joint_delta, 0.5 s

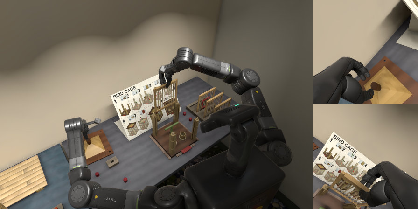R joints 117 18 -80 77 80 -86 48, 568 -22 363, 0 1 -100, 98 21 0, 7, tips 16 33 124, 24 56 125, 6 55 125, -10 43 56, -22 42 51. L joints 70 53 -46 70 65 -69 2, 628 433 125, 0 0 -100, -100 9 0, 28, tips 15 -25 125, 23 -68 126, 6 -68 126, -10 -40 66, -21 -39 60. Torso joints 245. Base. Camera -188 357 1013, 67 -29 -68, -42 -91 -2

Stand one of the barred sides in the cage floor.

R477519505531496523486493t501513496i499494498m500493496r500500500l500500500 L500500500500500500500499t500500500i500500500m500500500r500500500l500500499
